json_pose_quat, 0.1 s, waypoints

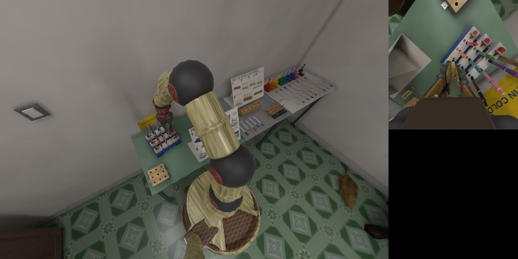R 565 -3 206, 1 0 -100, 71 71 1, 10. Camera 37 150 969, 46 -33 -82, -58 -82 0
{"arm": {"position": [0.565, -0.003, 0.206], "rotation": [0.002, 0.383, 0.924, 0.003], "gripper": 0.010}}

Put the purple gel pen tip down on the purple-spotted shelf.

{"arm": {"position": [0.565, -0.001, 0.201], "gripper": 0.009}}
